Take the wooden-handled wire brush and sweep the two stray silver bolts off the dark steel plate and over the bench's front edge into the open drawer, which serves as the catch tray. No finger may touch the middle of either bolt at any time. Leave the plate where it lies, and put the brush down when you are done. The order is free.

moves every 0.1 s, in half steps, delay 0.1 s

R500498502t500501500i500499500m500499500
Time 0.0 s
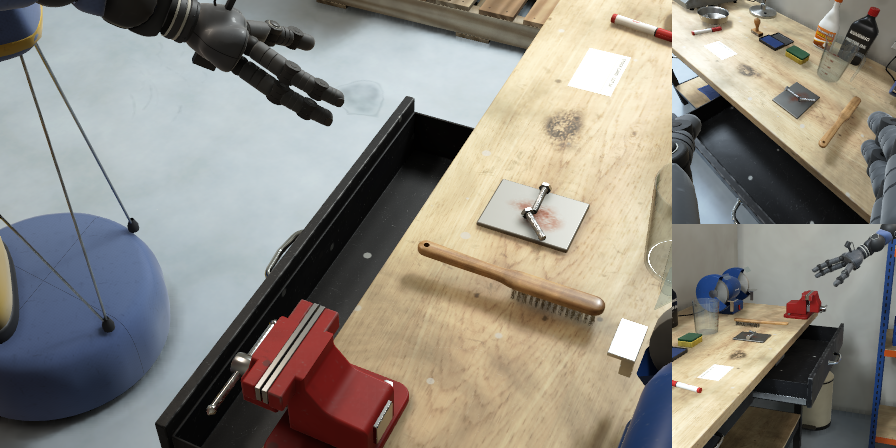C544 R483694531584553511519490402152t500408677i515590678m485590678e312626480

R500498502502506500500t500509500i500491500m500491500
R502500502506514500500t500512500i500488500m500488500
R506502502510524502500t500511499i500489499m500489499
R508506500514532502500t500508499i500490499m500490499
R510506500516536502500t500506500i500489500m500489500
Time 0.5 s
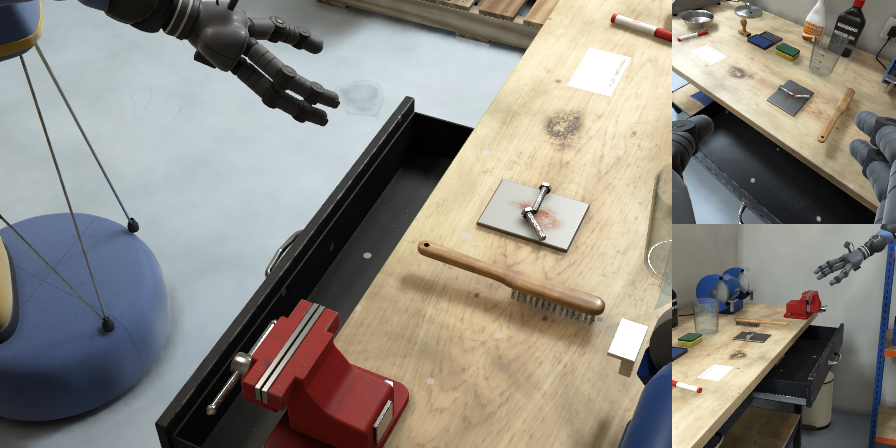C544 R484695530584553504507495400133t500421677i515576678m485576678e314625480

R510506500516538502500t500506500i500488500m500488500
R510506498516536500500t500506500i500488500m500488500
R510506498518536500500t500507500i500488500m500488500
R510508498520536500500t500508500i500488500m500488500
R512508498520536500500t500509500i500488500m500488500e568504494
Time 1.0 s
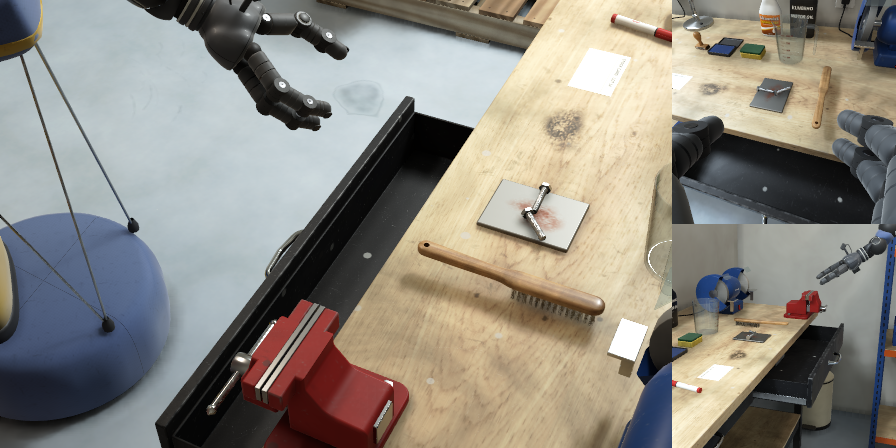C544 R487698528581556484472514405101t500433677i515556678m485556678e331622479

R512508498518536498500t500509500i500488500m500488500e570508494
R510506498520536499500t500509500i500488500m500488500e570510496
R510506498520534499500t500510500i500489500m500489500
R512506498520534497500t500510500i500495500m500495500
R512508496522534497500t500511500i500496500m500496500
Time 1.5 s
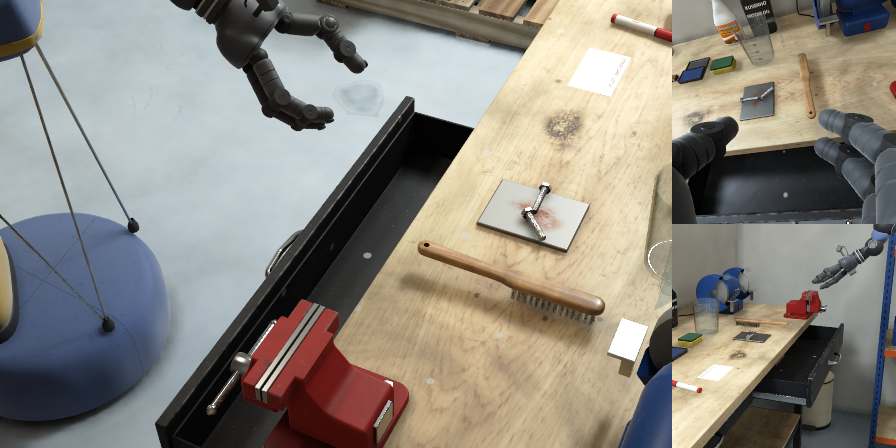C544 R490700527576558472448529420072t500446677i515541678m485541678e345624478

R512508496522534497500t500512500i500498500m500498500
R512508496522534495500t500503500i500496500m500496500
R512508496522534495500t500512498i500489498m500489498
R512508494522534495500t500503500i500498500m500498500
R512510494522534495500t500502500i500503500m500503500
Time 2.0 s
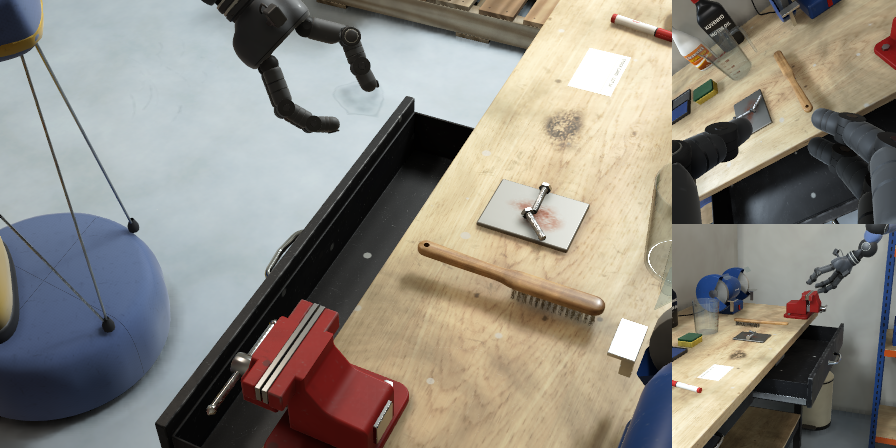C544 R494703524568563462428548450048t500462676i515533677m485533677e365631478

R514510494524534495500i500506501m500506501
R514510494524532493500
R512508494522530493500e534524503
R512508494520530493500e530502507
R514508494522530495500e528486511
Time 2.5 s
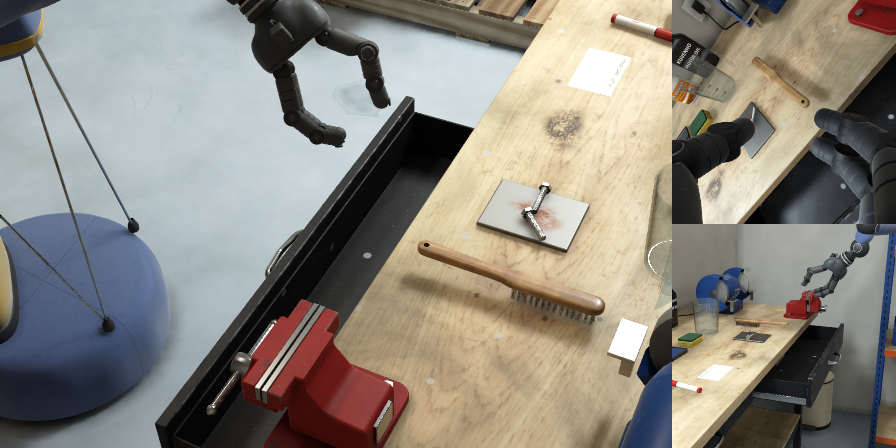C544 R498707522560568458421560483055t500460676i515538678m485538678e376638478

R516510494522532495500e526480511
R516508494522532493500e522480511
R516510494522530493500e518468514
R516510492522530493500e513446520
R516510490522532493500e515428526
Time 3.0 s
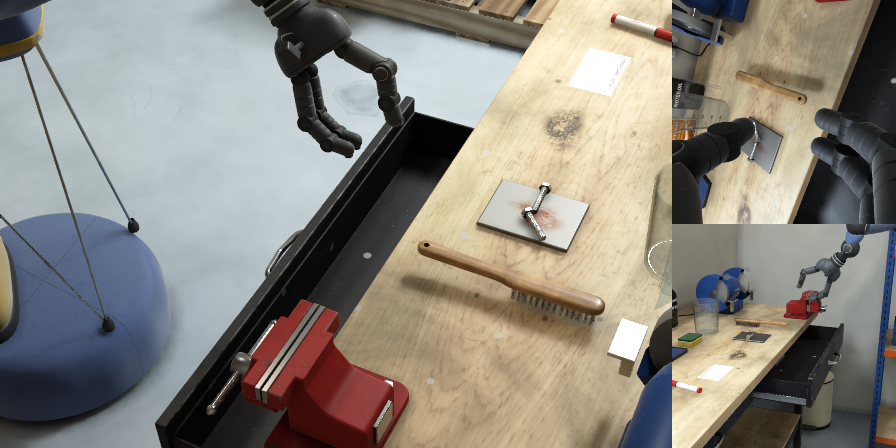C544 R502711519552574457425564519055t500460676i515538678m485538678e382630483

R516510492522532495500e519422532
R518510490522532495500e521424537
R520512491522532495500e523426541
R520512489522534495500e527434543
R520512489520534497500e531466531
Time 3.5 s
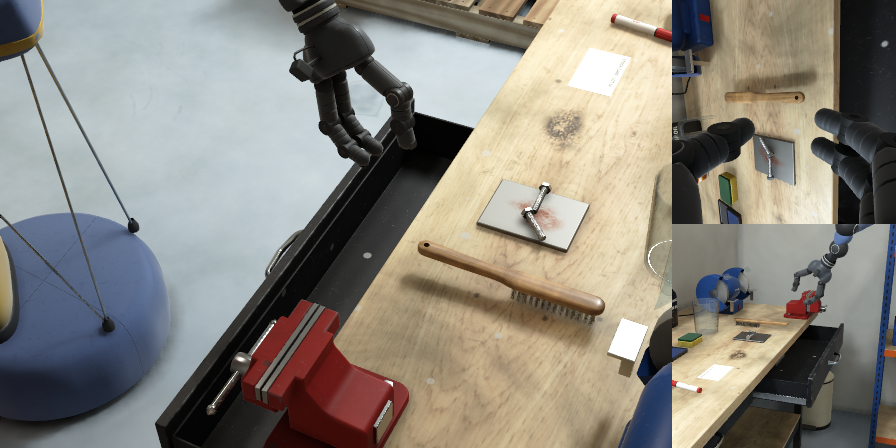C544 R507715517544579457437561549055t500460676i515538678m485538678e388612492

R520514489520534497500e534502515
R522516489518534496500
R522516489518536498500
R522516491516536498500
R524514489514538500500
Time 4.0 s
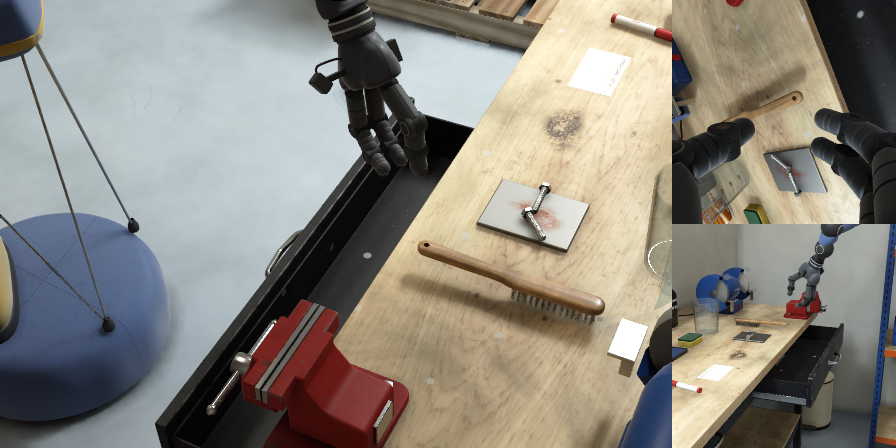C544 R513720513532586459459551576055t500460676i515538678m485538678e398607498

R524516489512538500500e555498533
R526516489512538500500e561478550
R526516489510538502500e561482550
R526514489510538502500e563500544
R526520487508538502500
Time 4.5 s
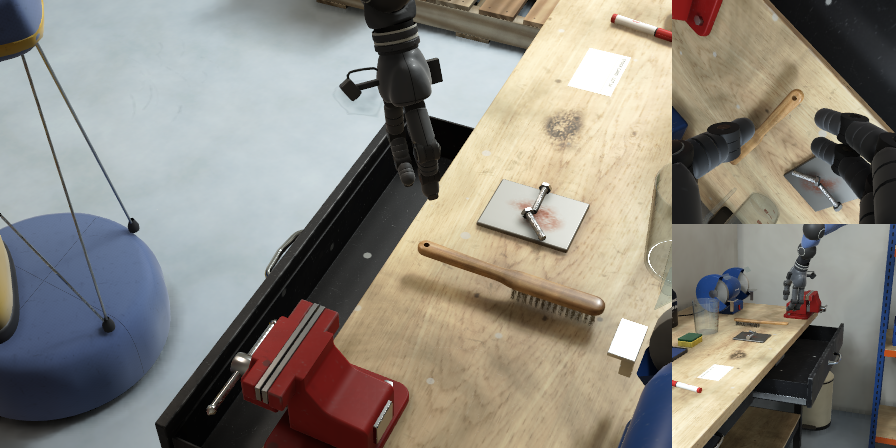C544 R520725510514591461491541591056t500460676i515538678m485538678e415604510

R526518485508538502500e569506550
R526520487506538504500e572500562
R530516489506538502500e575512560
R530520487506540502500
R532520483506540500500
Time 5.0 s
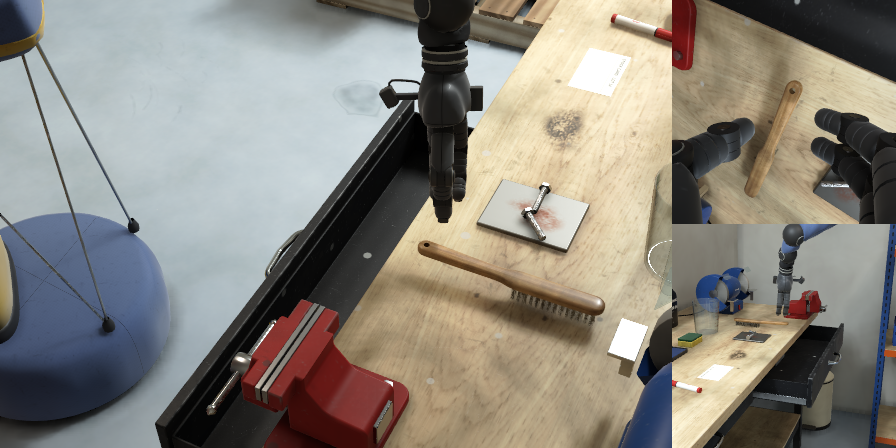C544 R527731506499593464519535591056t500460676i515538678m485538678e428604522

R530520483506536500500
R524516487506528498500
R516510490504520498500
R506502496502510498500
hold
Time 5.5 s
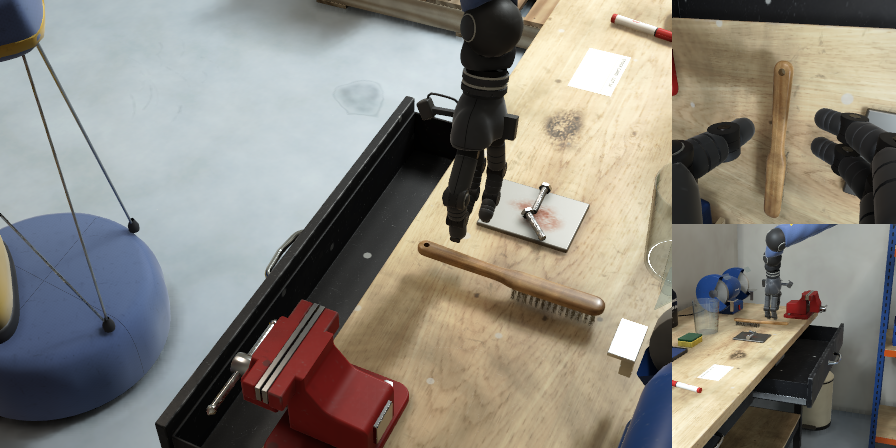C544 R534736502490595470543531585056t500460676i515538678m485538678e440613529

R496494502500500498500
hold
R498500498t500505500i500495500m500495500
R504508492
R508520482t500505500i500495500m500495500
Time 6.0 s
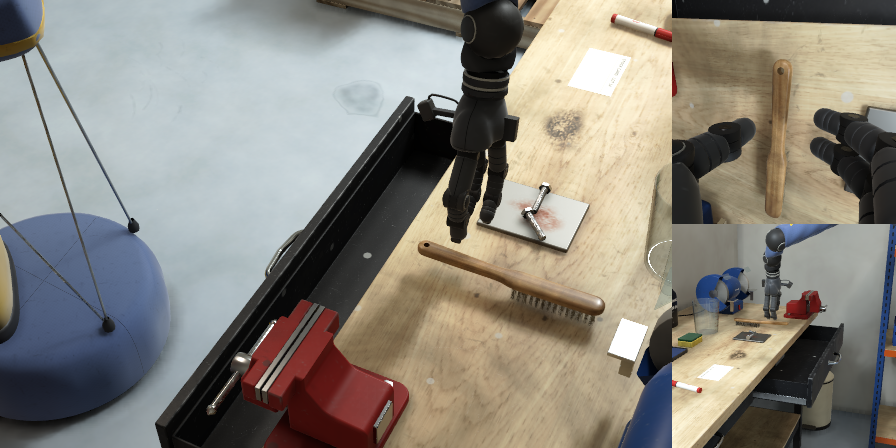C544 R535737502491595471543530585051t500463676i515536678m485536678e440613528

R515536472t500505500i500495500m500495500
R515546466t500505500i500495500m500495500
R509544472t500505500i500495500m500495500
R500532482t500505500i500495500m500495500
R496520490t500505500i500495500m500495500
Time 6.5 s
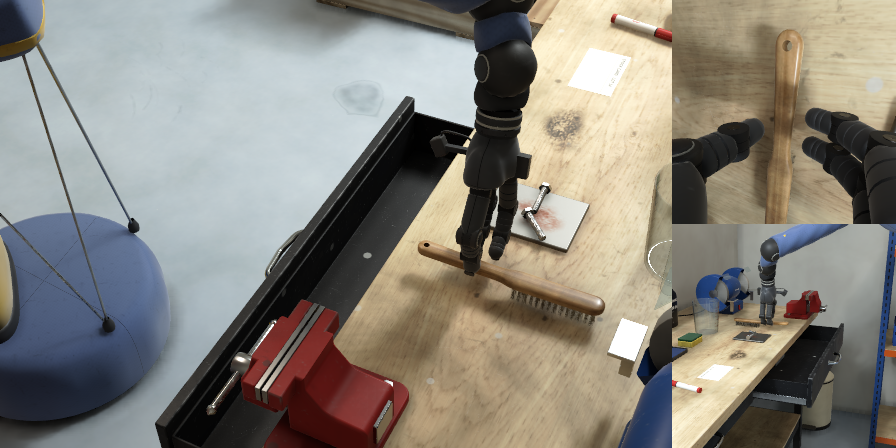C544 R538748495490595471543531585034t500471676i515528678m485528678e445621530

R496510496t500505500i500495500m500495500
Rt500504500i500495500m500495500
Rt500504500i500495500m500495500
Rt500504500i500495500m500495500
R496496500t500504500i500495500m500495500
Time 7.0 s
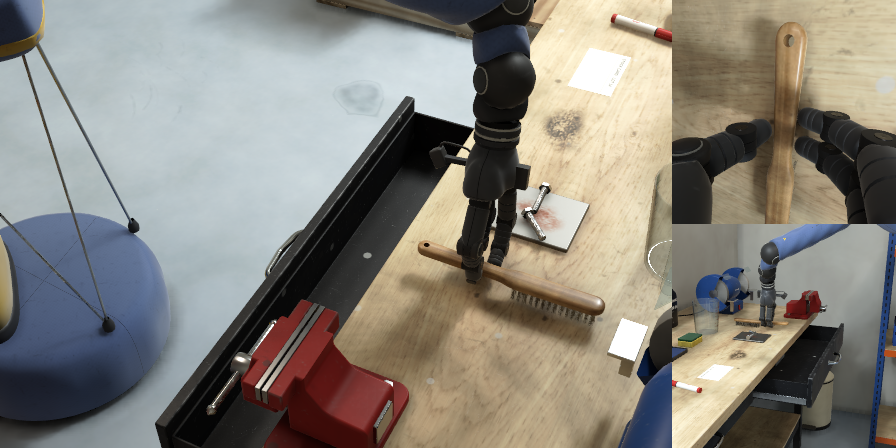C544 R538750494491595471543531585020t500478676i515521678m485520678e445622529

Rt500501500i500495500m500495500
Rt500503499i500497499m500498499
Rt500515494i500490496m500490496
Rt500526488i500482492m500482492
Rt500530485i500478490m500478490
Rt500528486
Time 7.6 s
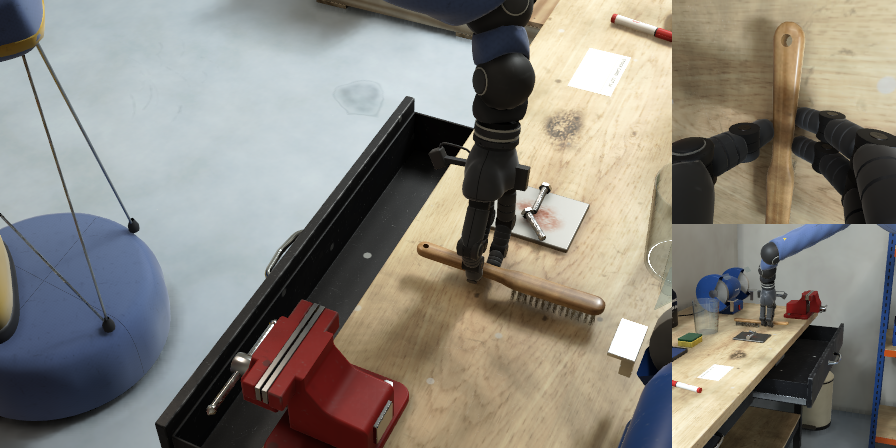C544 R538750494491595471543531585015t500481676i515518678m485518678e445622529

Rt500528486i500477490m500477490
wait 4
R496492504
R494490504
hold
hold
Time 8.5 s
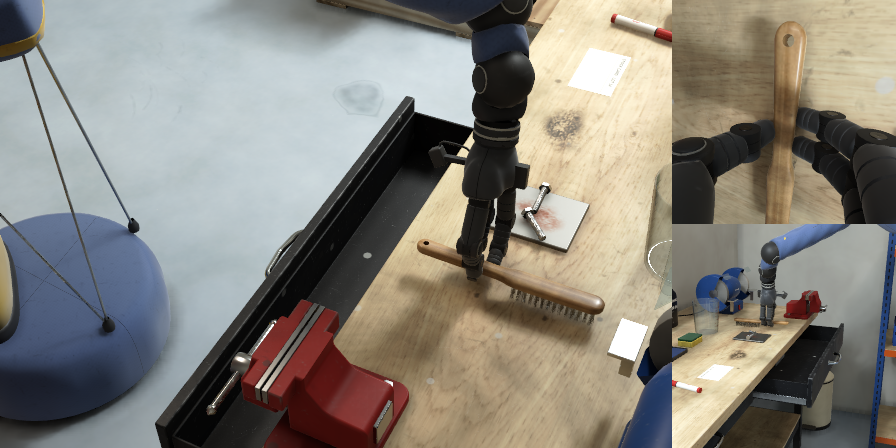C544 R538749494491595471543530585015t500481675i515518678m485518678e445622529

hold
R498488502
R498478502
R496464502500498500500
R496458500498492500500
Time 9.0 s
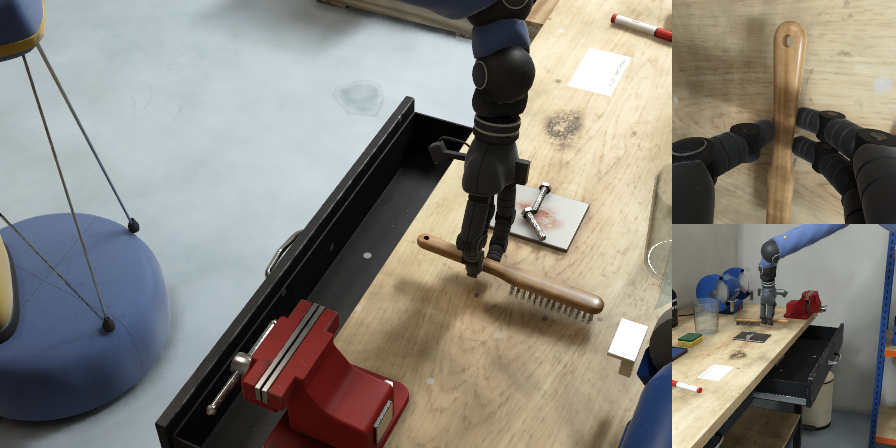C544 R538747494491595471543530585014t500481675i515518678m485518678e445621529

R498458500498484498500
R498468502496476498500
R498480502496470498500
R500490500494464498500
R502494498494462498500
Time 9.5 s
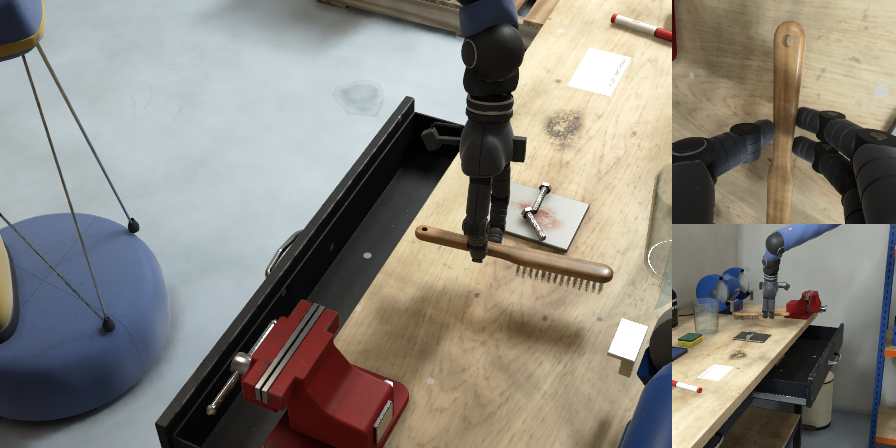C544 R538740494499594467523533592014t500481675i515518678m485518678e438614526

R504492498494462498500
R506490496494462498500
R506490498496462498500
R510490498496462498500
R512492496496462498500
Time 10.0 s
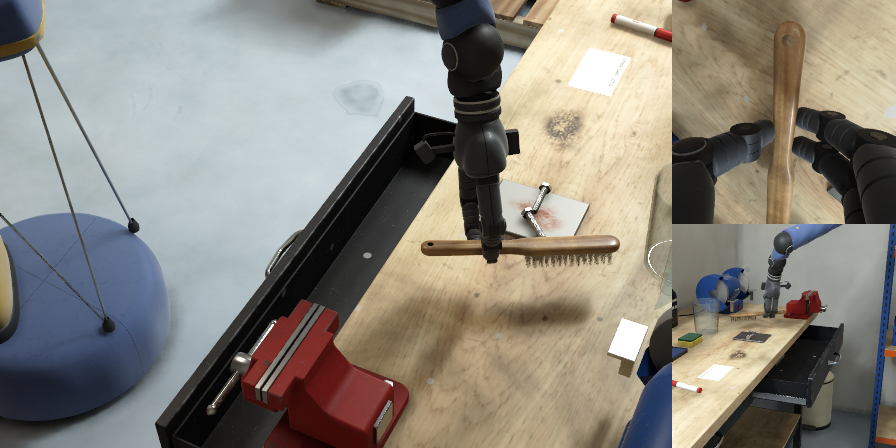C544 R541739492512593464491537592014t500481675i515518678m485518678e432610522

R514492496494462498500
R514492498494462496500
R516490498496462496500
R516490498496462498500
R520490499496462498500
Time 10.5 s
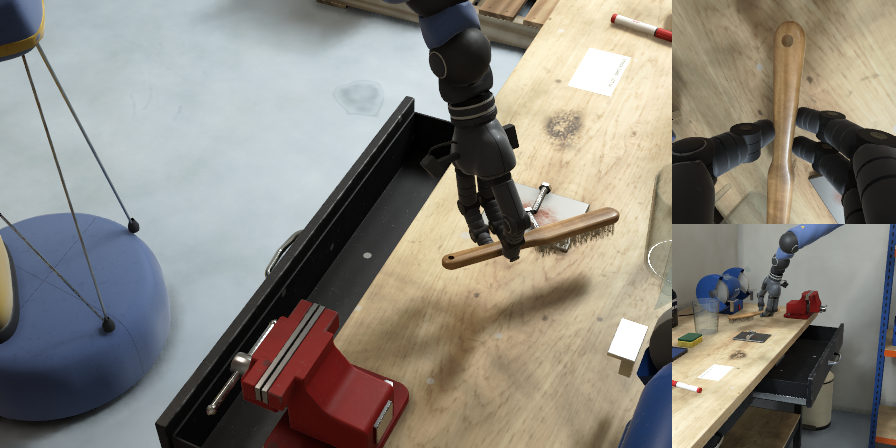C544 R546738491525591467461541582014t500481675i515518678m485518678e427607519

R522490499496462498500
R524488499496462496500
R526488501494462496500
R526488503494462496500
R528490505496462498500
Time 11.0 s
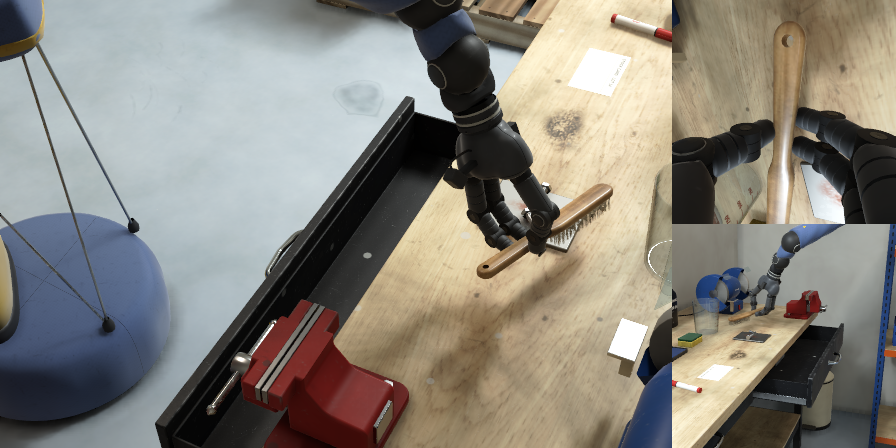C544 R554737491537589473436545562014t500481675i515518678m485518678e425607517

R528492505496464498500
R526498505496468498500
R520506506498474498500
R514512504498480498500
R506514502
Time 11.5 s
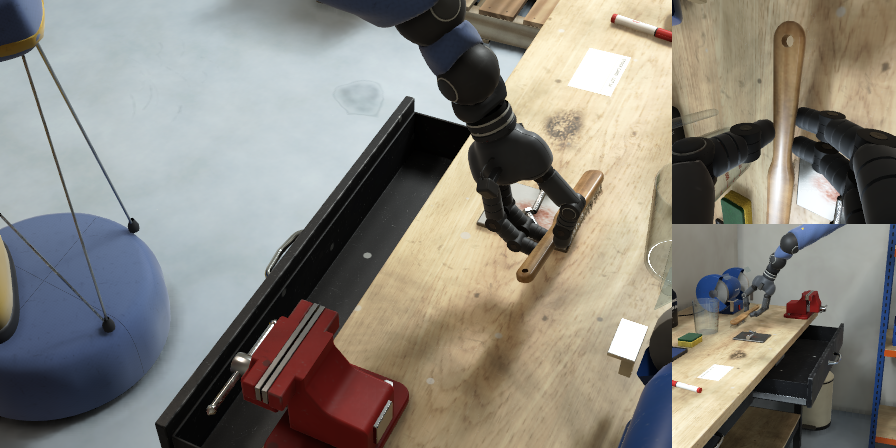C544 R560738492543588481423547543014t500481675i515518678m485518678e426608517

R500510502
R496502504502500498500
hold
hold
R498496502
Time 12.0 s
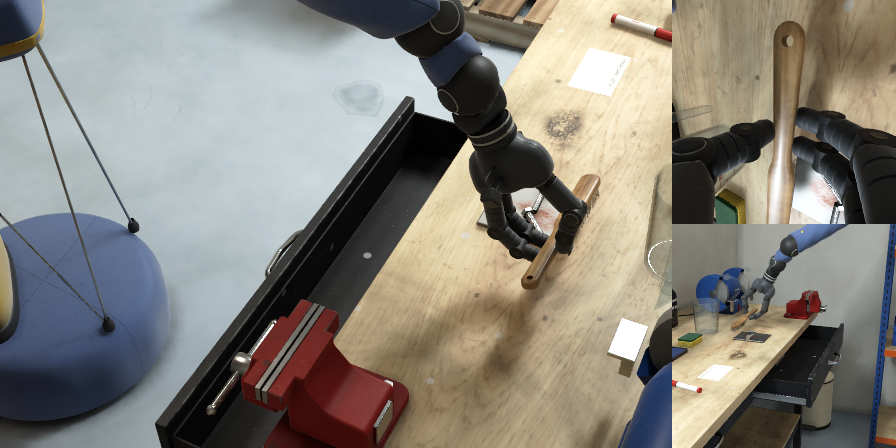C544 R561740492544588482422548541014t500481675i515518678m485518678e426610516

hold
R496502504
R492510508
R486520512t500527487
R478524517
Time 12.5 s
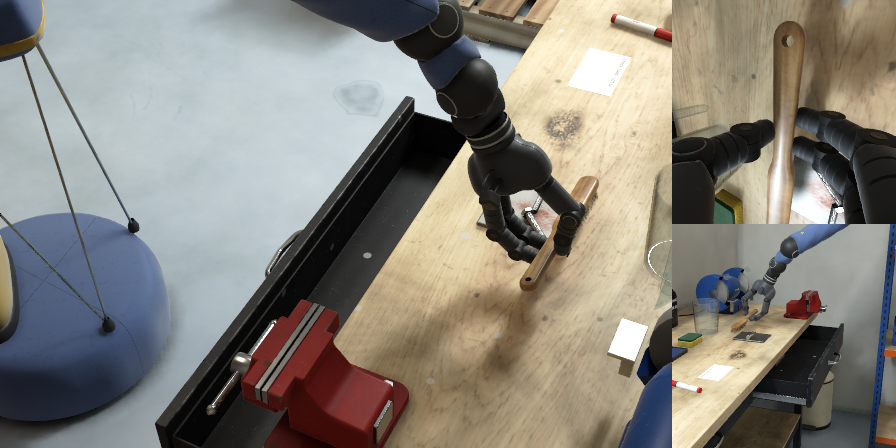C544 R561743493544588482422548541014t500481675i515518678m485518678e426611516

R461516521
R449504525
R441494527
R437494528
R439496528
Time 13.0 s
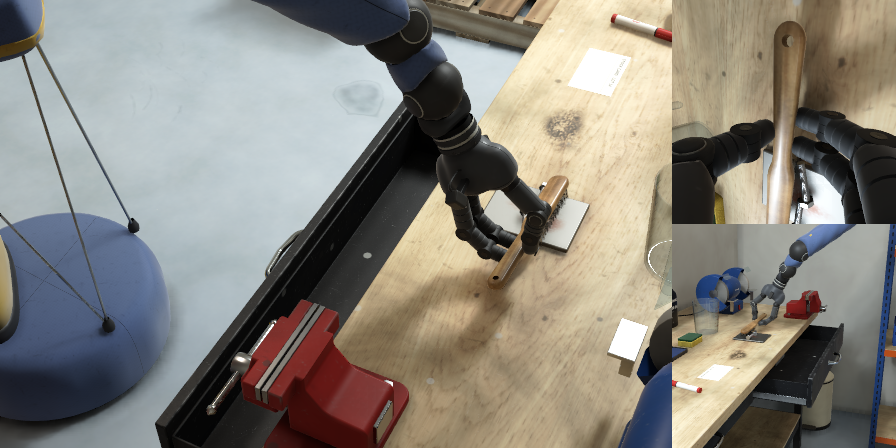C544 R548746500545587482423548541014t500481675i515518678m485518678e418608510

R439498526
R439496524
R441494527
R443498527
R445502525
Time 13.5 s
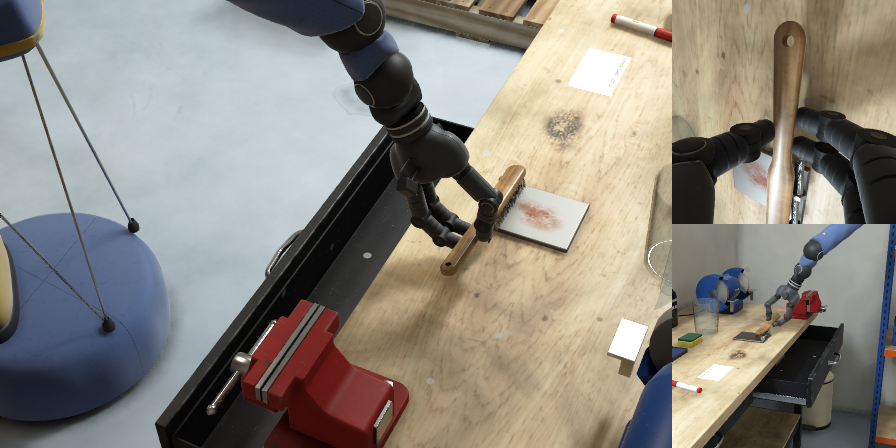C544 R533746507545587482423548541015t500481675i515518678m485518678e408605506

R447504523
R447504523
R443502523
R437500526
R435496528e474486493
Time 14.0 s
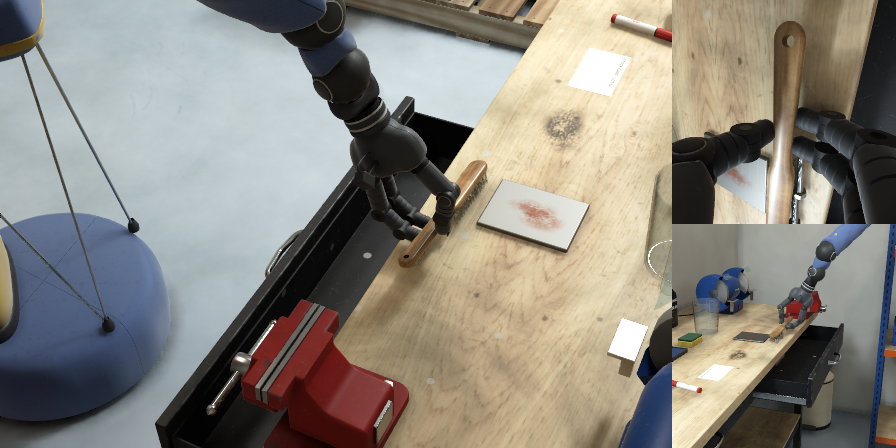C544 R521748512545587482422548541014t500481675i515518678m485518678e402602503

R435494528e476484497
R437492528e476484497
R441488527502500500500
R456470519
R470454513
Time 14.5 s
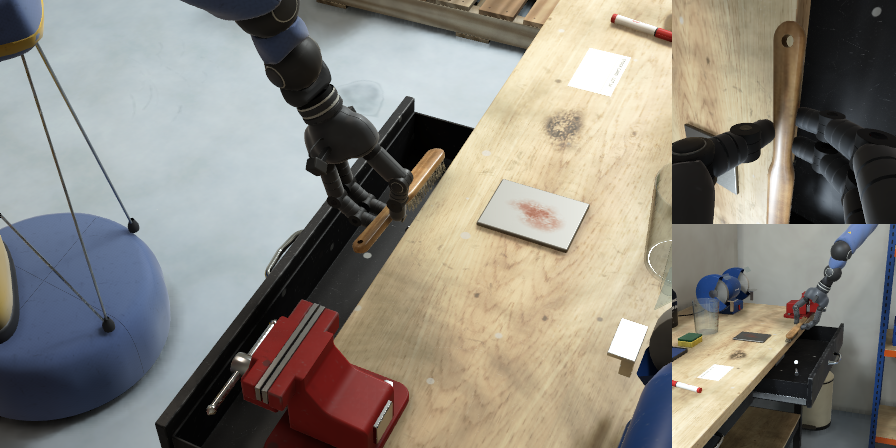C544 R505746519545587482423549541014t500481675i515518678m485518678e392595503

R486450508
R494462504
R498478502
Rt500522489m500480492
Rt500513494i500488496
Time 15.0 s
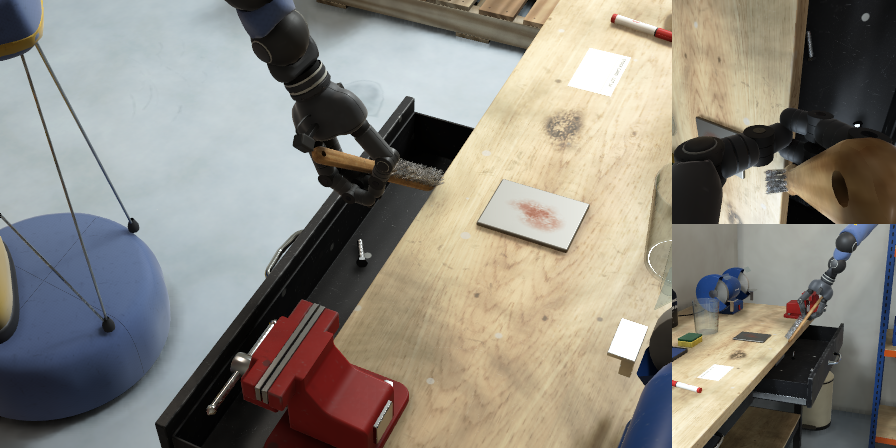C544 R503738520545587482422548541000t500496669i515505673m485505673e388590505

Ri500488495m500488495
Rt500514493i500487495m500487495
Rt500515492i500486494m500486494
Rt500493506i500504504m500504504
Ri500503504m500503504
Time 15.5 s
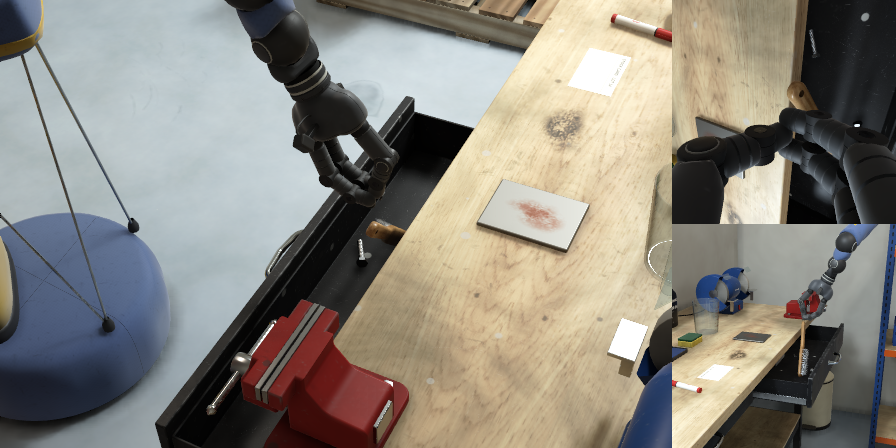C544 R503738520545588482422548541000t500495672i515506675m485506675e388590505

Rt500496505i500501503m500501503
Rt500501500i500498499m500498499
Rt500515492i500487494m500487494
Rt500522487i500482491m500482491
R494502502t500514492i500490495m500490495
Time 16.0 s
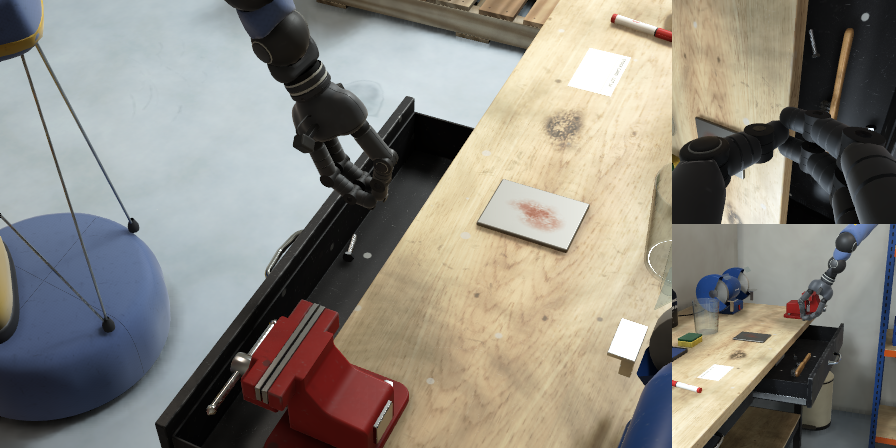C544 R503739520545588482422548541000t500494674i515504676m485504676e388590505

R490512502500500502500t500495499i500507500m500507500
R484530504500502504500t500481502i500519502m500519502
R478546503498502508500t500478503i500520502m500520502
R474558505498502508500i500516502m500516502
R474562505500502508500t500493501e534538491
